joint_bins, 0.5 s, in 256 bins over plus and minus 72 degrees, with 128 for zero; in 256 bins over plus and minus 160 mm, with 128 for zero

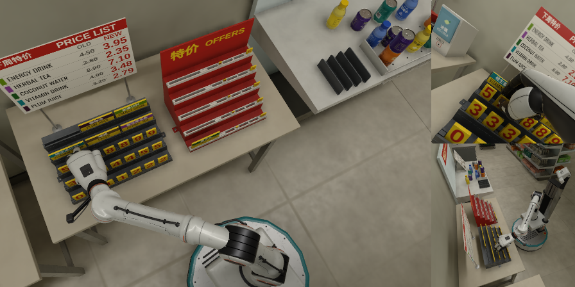R joints -38 22 86 -77 45 71, 739 361 112, 40 -1 -92, 91 -5 40, 0, tips 26 77 169, 31 97 181, 5 93 183, -13 47 95, -28 47 89. Torso joints 262. Base. Camera 223 278 1353, 24 -28 -93, -58 -81 9

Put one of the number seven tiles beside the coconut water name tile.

127 122 127 134 133 117 0 128 125 129 128 128 128 128 128 128 128 128 128 128 128 128 128 128 128 128
